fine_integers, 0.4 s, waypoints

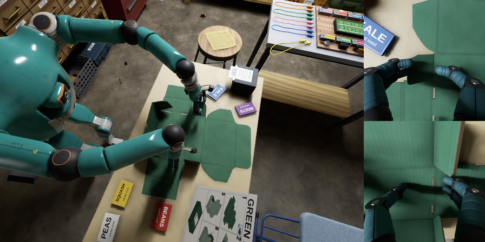R 666 -99 19, 1 -1 -100, 3 -100 1, 73, tips 0 -45 146, 12 45 147, -12 45 146. L 741 147 46, 38 -7 -92, 0 -100 7, 44, tips 0 29 129, 12 -28 130, -12 -37 134. Base. Camera 724 -275 769, -8 41 -91, 98 19 0
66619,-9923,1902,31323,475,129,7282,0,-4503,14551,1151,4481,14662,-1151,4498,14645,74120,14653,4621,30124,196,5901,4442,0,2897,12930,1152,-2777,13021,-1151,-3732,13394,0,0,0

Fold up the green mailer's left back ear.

66606,-9894,289,31392,526,129,6977,0,-4494,14558,1151,4318,14655,-1152,3975,14841,74041,16716,3164,29090,-96,5633,3420,0,2910,12947,1151,-2863,13092,-1151,-1677,12579,2,-10,-5
